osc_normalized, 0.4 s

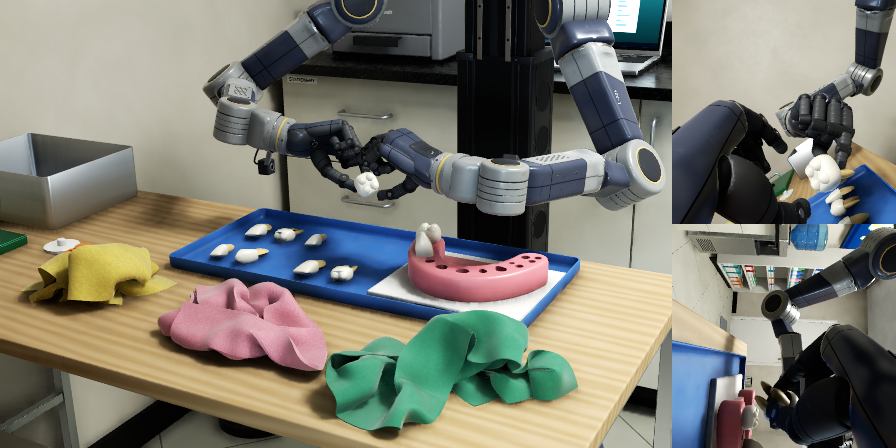R 400 -6 111, 29 81 -51, -83 48 29, 0, tips 15 36 124, 16 56 125, 7 45 63, -10 43 56, -22 42 51. L 437 45 138, -8 -82 -57, 6 57 -82, 31, tips 15 -15 124, 16 -79 125, 6 -43 75, -10 -40 66, -22 -39 59. Base. Camera 1629 818 560, -77 -55 -33, -57 82 -4

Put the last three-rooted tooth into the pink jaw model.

[0.004, 0.000, 0.000, 0.000, 0.000, 0.000, 1.00, 0.000, 0.000, 0.000, 0.000, 0.000, 0.000, 0.000, 0.000, 0.000, 0.000, 0.000, 0.000, 0.000, 0.000, 0.000, -0.099, -0.091, -0.089, -0.092, 0.036, 0.040, 0.36, 0.000, 0.000, 0.000, 0.000, 0.000, 0.000, 0.000, 0.000, 0.000, 0.000, 0.000, 0.000, 0.000, 0.000, 0.000, 0.000, 0.000, 0.000]
